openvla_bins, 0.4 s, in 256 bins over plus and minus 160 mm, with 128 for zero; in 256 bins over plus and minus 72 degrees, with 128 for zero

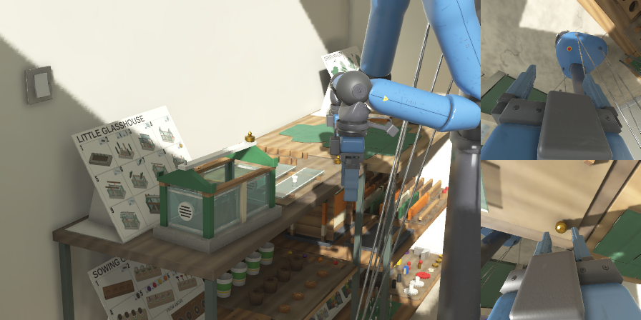R 335 -40 2563, -1 96 28, -2 -28 96, 42. L 240 62 1663, -1 96 28, 7 -28 96, 94. Base. Camera 734, 1 -96 -28

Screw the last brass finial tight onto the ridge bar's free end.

128 146 134 128 129 128 113 128 128 128 128 128 128 255 128 128 128
